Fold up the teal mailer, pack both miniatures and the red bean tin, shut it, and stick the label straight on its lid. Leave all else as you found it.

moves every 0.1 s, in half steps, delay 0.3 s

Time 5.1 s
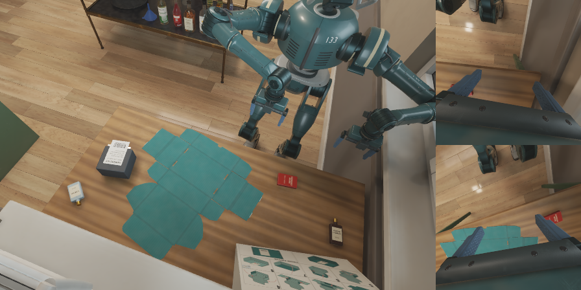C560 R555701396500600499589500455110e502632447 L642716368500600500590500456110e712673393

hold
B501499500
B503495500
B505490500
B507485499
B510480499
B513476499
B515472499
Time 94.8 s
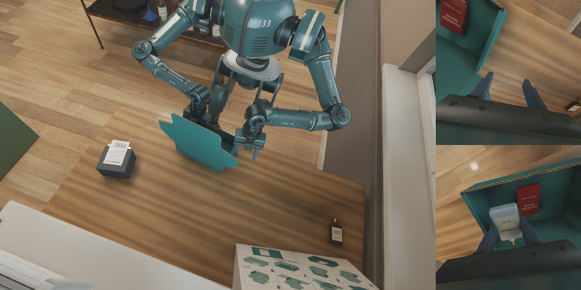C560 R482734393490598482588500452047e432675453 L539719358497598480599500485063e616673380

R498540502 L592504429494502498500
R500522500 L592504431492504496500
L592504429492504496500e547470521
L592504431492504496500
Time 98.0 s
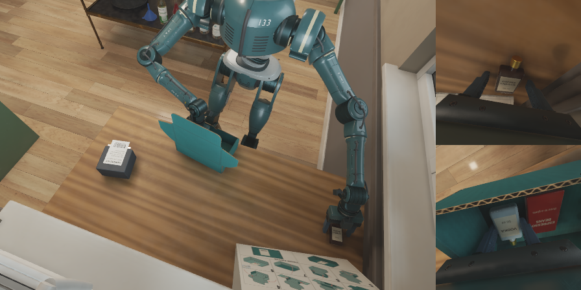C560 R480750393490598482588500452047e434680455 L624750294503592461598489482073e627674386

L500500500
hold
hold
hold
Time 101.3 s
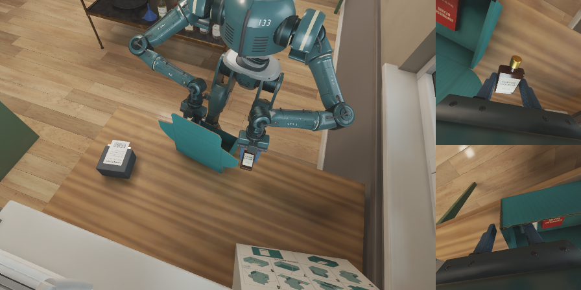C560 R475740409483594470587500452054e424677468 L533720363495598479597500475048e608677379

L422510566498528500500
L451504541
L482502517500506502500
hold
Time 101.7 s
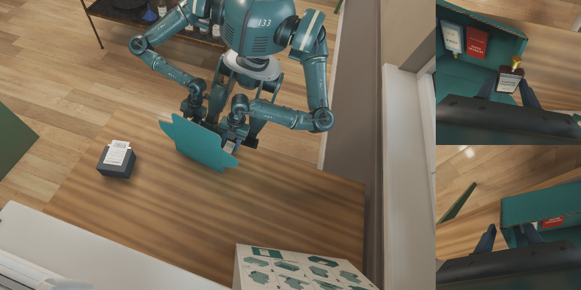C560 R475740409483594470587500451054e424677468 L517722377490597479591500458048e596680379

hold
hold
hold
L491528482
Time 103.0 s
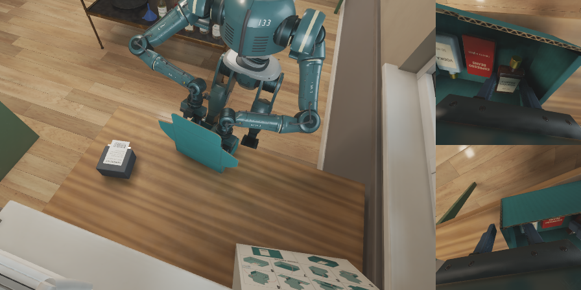C560 R475740409483594470587500451054e424677468 L508745377488597479587500451048e590688384

hold
L500500500500500500500
hold
hold
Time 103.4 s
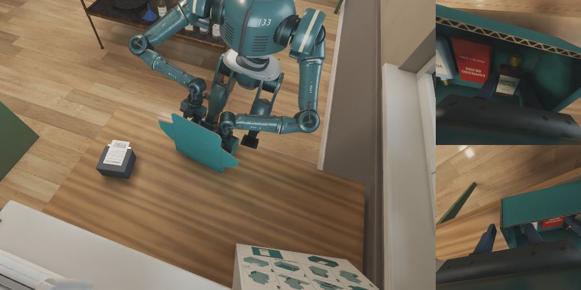C560 R475741409483594470587500451054e424677468 L509749376488597478587500451048e590689384

hold
R500500500500500500482 L500500500500500500510
L500500500500500500507
hold
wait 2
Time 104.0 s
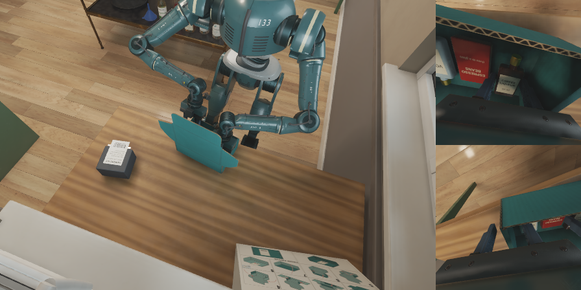C560 R475740409483594470587500452044e424677468 L509749376488597478587500451056e590689384

hold
L500486502
L504454506
L506424510
L506408512502500500500
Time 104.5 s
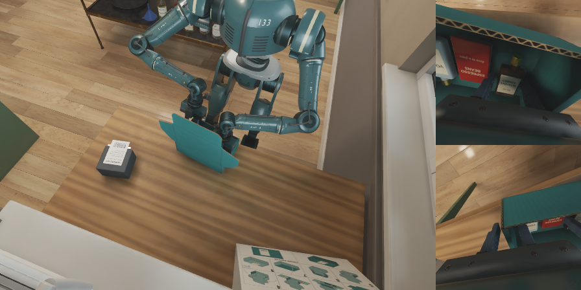C560 R475740409483594470587500452036e424677468 L509749376488597478587500451055e590689384

L510408510
L522414503504500502500e519464479
L540428495508502506500
L562450482512502510500
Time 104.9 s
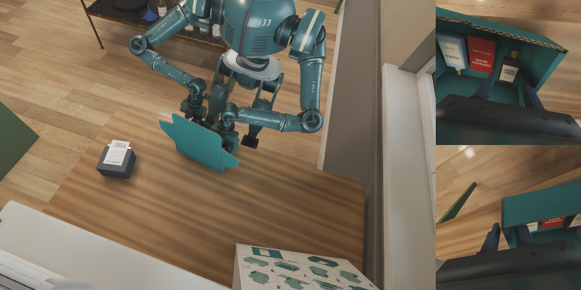C560 R475740409483594470587500452036e424677468 L510732378488597479587500451055e592683381

L577472474516504512500
L583478472518504513500
L583476472518504513500
L583476472516504514500
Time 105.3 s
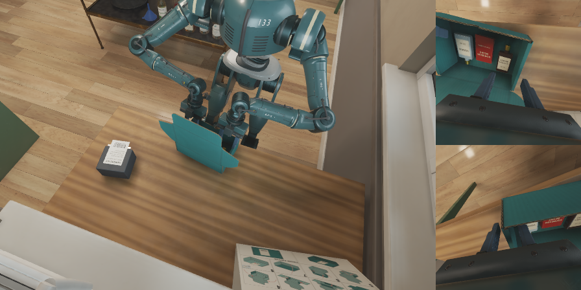C560 R475741409483594470587500452036e424677468 L518720377484597484587506450055e601678379

L569480476514504512500
L538490487
hold
hold
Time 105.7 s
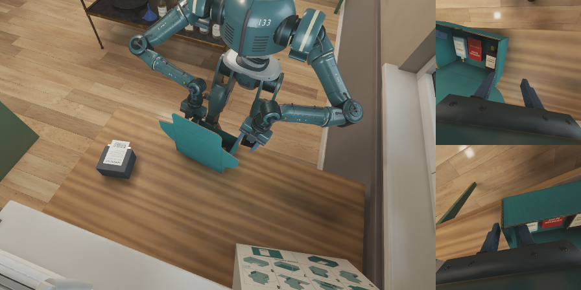C560 R475740409483594470587500452036e424677468 L536715371473596497584522450055e625672384

L500500500
R500500500500500500471 L498498492506500508460
L493496470519504525460
L489494448529506539460
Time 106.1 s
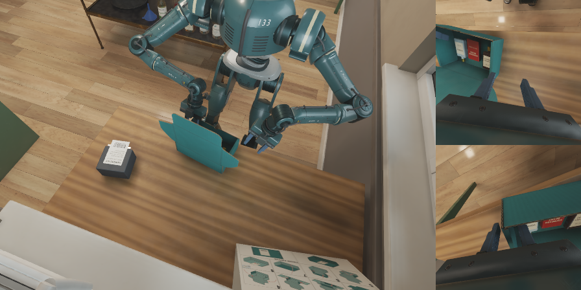C560 R475741409483594470587500451036e424677468 L541713370471596501582525449055e630670386

L484492434533506547460
L476492427531506545466
L466496421525506539500
L456500423517504530500
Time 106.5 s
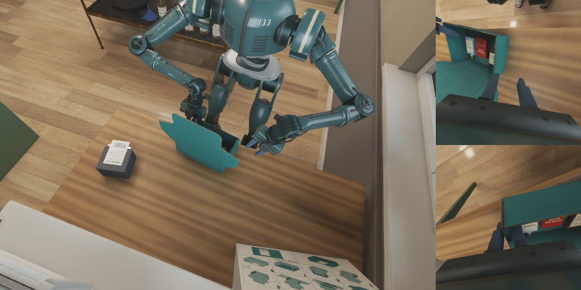C560 R475740409483594470587500452014e424677468 L540713364456589513576544452034e632671388

R500500500500500500497 L448504433511502520500
L443508458506502512500
L440512494502500506500e452508487
L445514524498500502500e478508499
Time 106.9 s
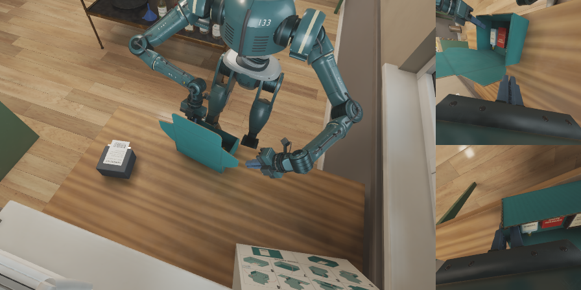C560 R475740409483594470587500451009e424677468 L533712348434569530557572461000e622677385

L463512539492498502500
L483510544484498506500
L507506548476498507500
L517502550470498505500
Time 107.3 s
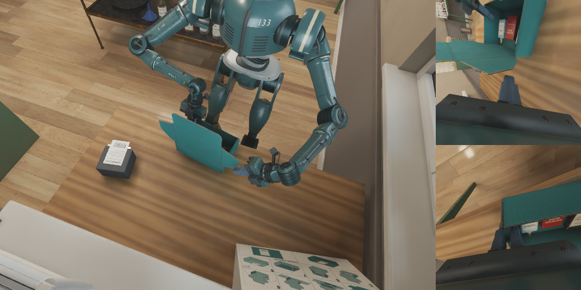C560 R475740409483594470587500451009e424677468 L521714345430564533552576462000e611679382

L512502554462496499500
L498502554458492493500
L484500556458488489500
L471502553462486483500
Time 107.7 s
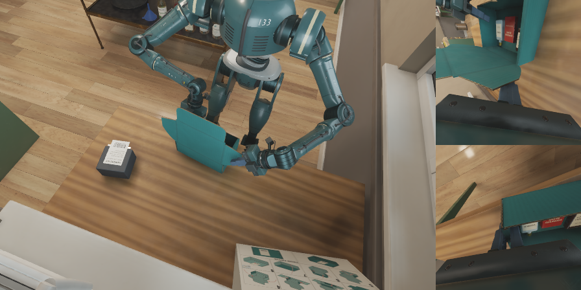C560 R475740409483594470587500452009e424677468 L521715354427565521550571451000e622681387

L461502543461480477500
L453502529461474475500
L444502518463474475500
L440500506467474475500
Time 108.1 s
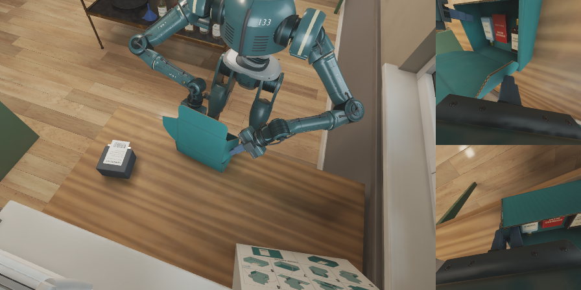C560 R475740409483594470588500452009e424677468 L518715366435575489562545436000e625681389

L446500490473476477500
L449498479477478481500
L455498471481482483500
L472498483488486486500
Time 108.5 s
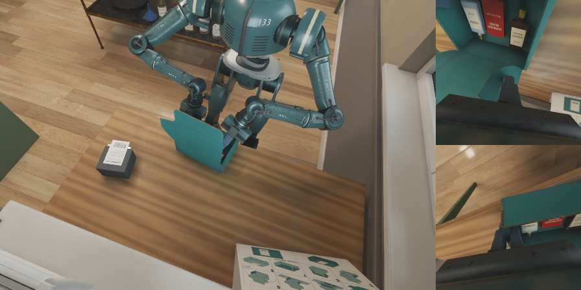C560 R475740409483594471587501451009e424677468 L507715369454578458580516442000e603688385

L507500522500492488500
L542502555510498490500
L564506560514500492500e538506503
L572508552514500494500
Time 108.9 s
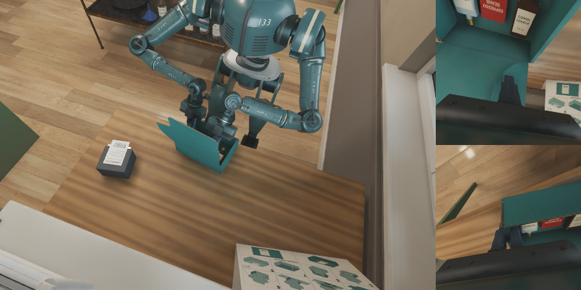C560 R475740409483594471587500450009e424677468 L500715365467577446587501450000e591688384

L577510550514500492500
L565508540512500492500
L537506521
L512502506
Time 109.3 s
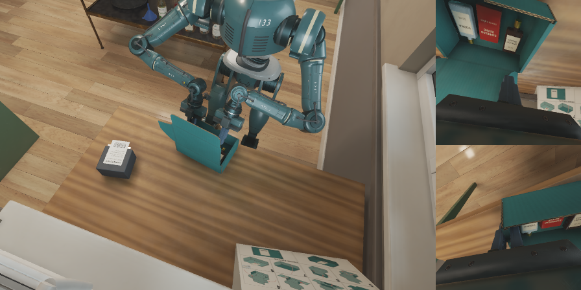C560 R475740409483594470587500451009e424677468 L513716378473584453587500451000e600690386

hold
hold
hold
hold
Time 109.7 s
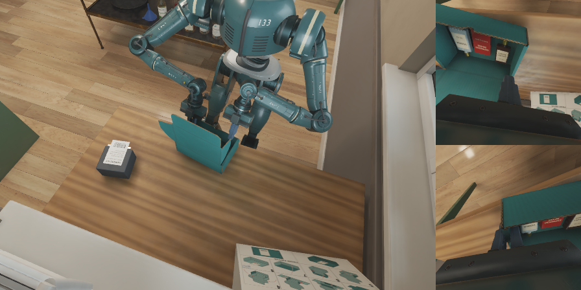C560 R475740409483594470587500451009e424677468 L520717382475586456587500451000e603690386

R500500500500498500523 L528524517516500492536
R500494502 L553546531528500485500
R504466508500500500500 L545558521524498487500
R506434516 L518560501512500494500
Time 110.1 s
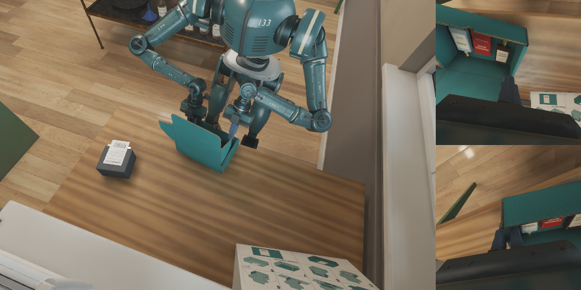C560 R475740409483594470587500451009e424677468 L520717382476587457587500451000e604690387

R499418520500500496500 L502560490504500496500
R485420518502498490500 L494556486e504506508
R454434515505496478500 L490556484e500506506
R428448512507494468500 L492552486
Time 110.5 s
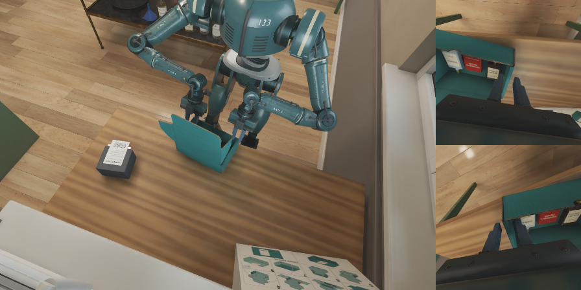C560 R476733411484594470587500451032e423675468 L527728386483594470587500451026e609692390

R414454510507492462500 L496534492
R420456508505492464500
R452472503503496478500
R484492500
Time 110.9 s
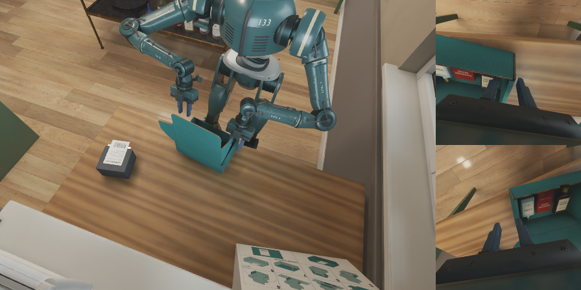C560 R465717414502596474588485454032e413661488 L526741382484594470587500451036e610694392

hold
R502502500500500500500
hold
R498500498498500496468 L500500500500500500471
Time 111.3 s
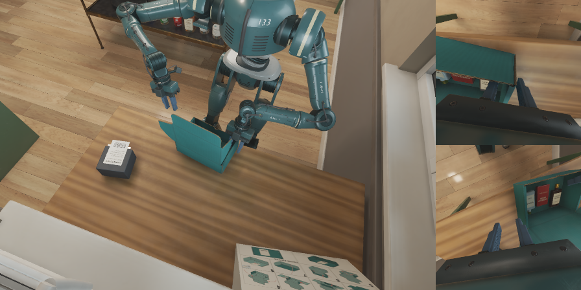C560 R456713415516596476586474456032e412658494 L526741382483594470587500451036e610694392

R484498486491498478500
R467494471483494458500
R455492457479494449500
R448492445477494449500
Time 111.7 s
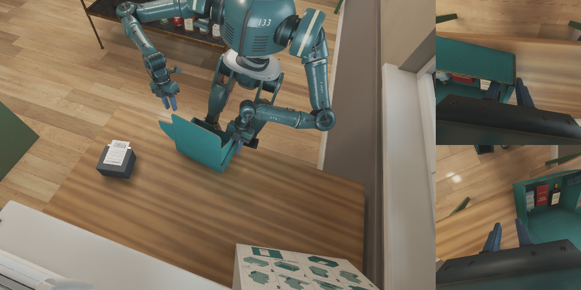C560 R455713414523594473584468457021e411658497 L526741382483594470587500451022e610694392

R448494433477496457500
R452498425481496467500e507528450
R464504421487498476500 L500500500500500500497
R482508424492498484500
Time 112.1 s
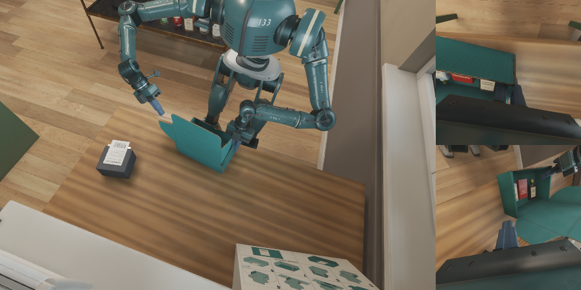C560 R446711404552577463570437467000e412660500 L526741382483594470587500451009e610694392

R516510440
R543512459496500500500
R554510482492502504500
R550510503488502508500
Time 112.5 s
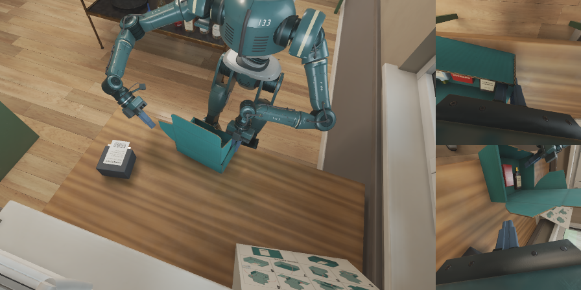C560 R442712387565564458559424474000e415668484 L526741382483594470587500451009e610694392

R539506525482502515500
R535504541481502523500
R539502541481504531500
R547500531485508536500
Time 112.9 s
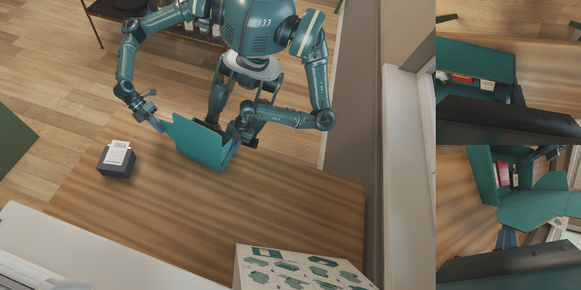C560 R451714386561564454562425479000e416669485 L526741382483594470587500451009e610694392

R552498517489510536500e492470504
R554498506491510536500
R550500495497514540500
R548502483501520544500
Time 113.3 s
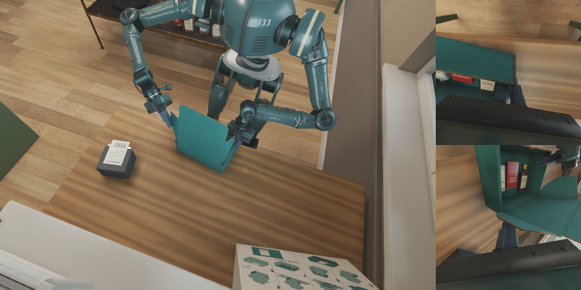C560 R459715394543570443578440484000e413665495 L526741382483594470587500451009e610694392

R541498469503526546500
R539498457503528544500
R529498449503526540500
R514500446505524534500 L496500500
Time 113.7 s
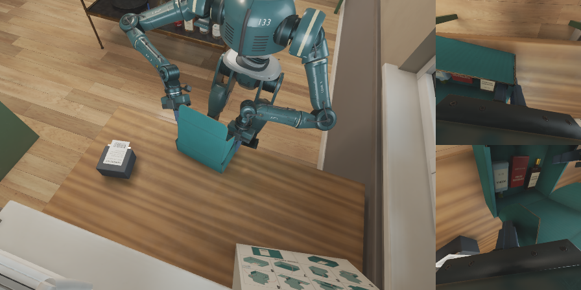C560 R470715391508578438591469472000e416668481 L526741382483594470587500451009e610694392

R502500446505522528500e549502409
R494500446505518524500e546494423
R501498480508512514500
R521498535512506502500
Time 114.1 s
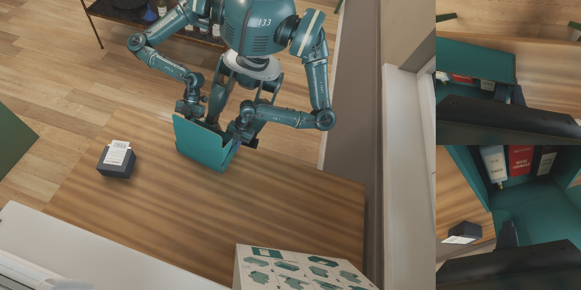C560 R474714382480578440590490458000e424672464 L526741382484594470588500452009e610694392

R526502573514502496500e490498510
R514506586514500494500e479492525
R507508590514500492500e475496535
R505510592514500492500e475502541
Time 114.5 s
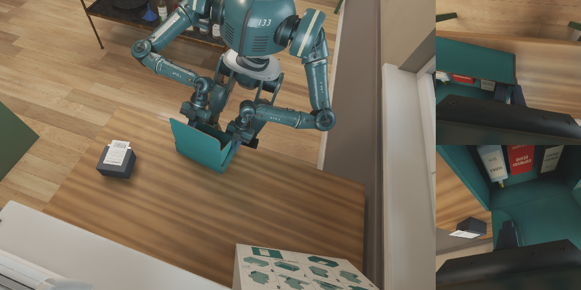C560 R477714383471580447587500451000e431672454 L526741382484594470588500452009e610694392

R502508568510500494500
R499504530
hold
R500500500
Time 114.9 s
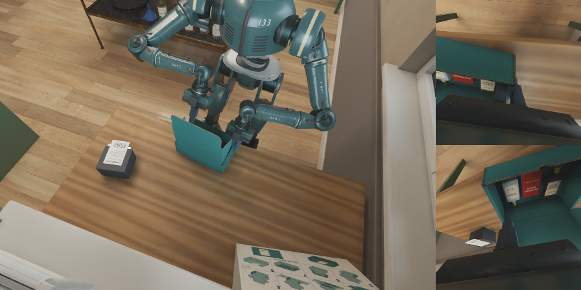C560 R478716402476586455587499451000e425672462 L526741382483594470587500452009e610694392

hold
hold
R500496498502496502540
R504470490512478504540
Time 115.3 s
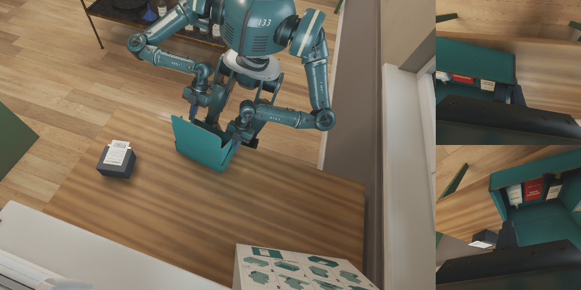C560 R478716403476586456587500451000e425672462 L526741382483594470587500451009e610694392

R509442482520460507540
R513428478522450509538
R513426480524446509500
R511426480524448509500
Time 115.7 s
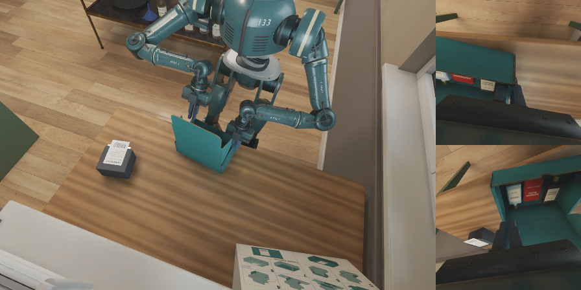C560 R479710401479589459593506465017e424667459 L526741382483594470587500451009e610694392

R509426478524448509500
R509430478524448509500
R507430476524446507500
R503436468524446505500
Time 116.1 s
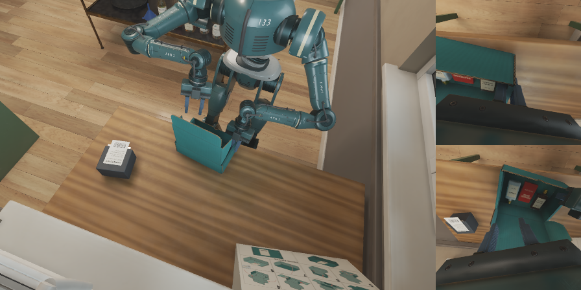C560 R482694397487594469599515505046e426655453 L526741382483594470587500451009e610694392

R495442460524446503500e521452469
R489452450522446501500e521442475 Le500498498
R482458442520446497500e525448475
R476462437520446495500
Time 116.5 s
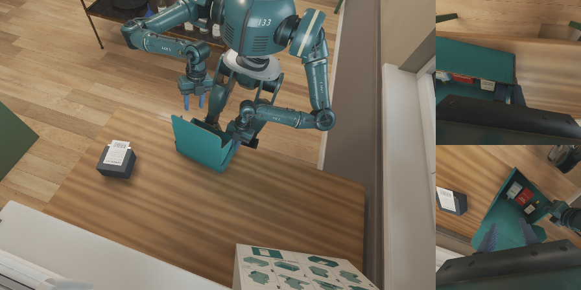C560 R482680390493598483588514546046e430645446 L526741382483594470587500451009e610694392

R474470435520446493500e543470463
R476490443518452493500e541472469
R479510455514462496500e539484469
R487538474508478500500
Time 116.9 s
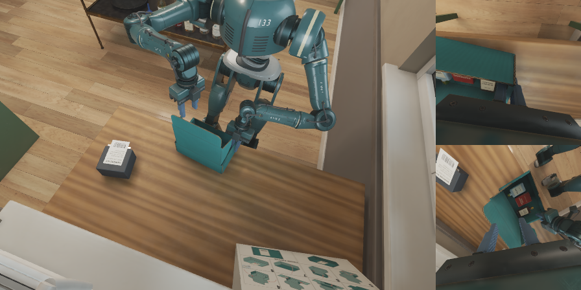C560 R479672379499600495567504574046e435637441 L526741382483594470587500451009e610694392

R498562492502492500500
R500572502
R500566504
R500542502
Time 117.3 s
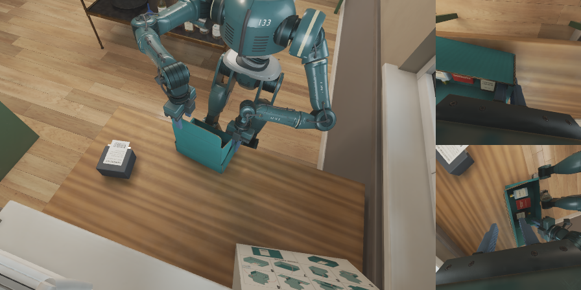C560 R476676371502600505548495588046e443634435 L526741382483594470587500451009e610694392

hold
hold
hold
hold
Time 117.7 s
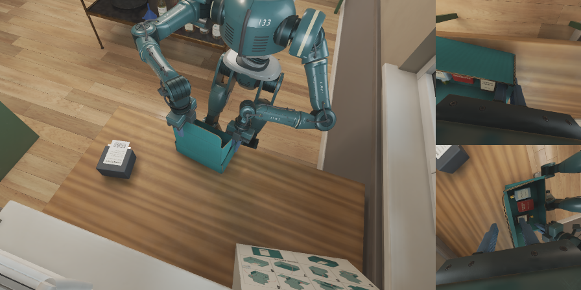C560 R476688372502600504548495587046e441642436 L526741382483594470587500451009e610694392

R500500500500500500460
R500500500500500500460
R500500500500500500460
R500500500500500500464
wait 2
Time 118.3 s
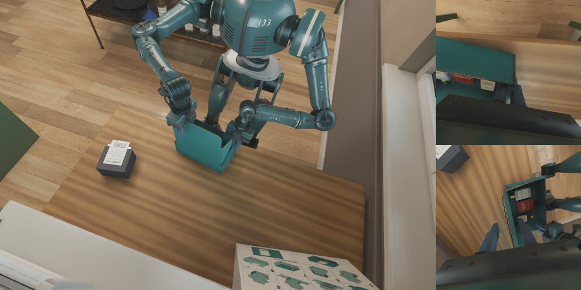C560 R476688372502600504548496587036e441642436 L526741382483594470587500451009e610694392

hold
hold
hold
hold
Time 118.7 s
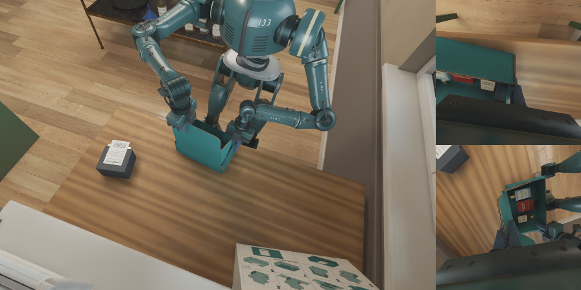C560 R476688372502600504548495587003e441642436 L526741382483594470587500451009e610694392

R500500500496500502500
R500500502480500511500
R502502506463500521500
R504504508455500527500
R502504508453498527500e469488531
R502506506453498527500
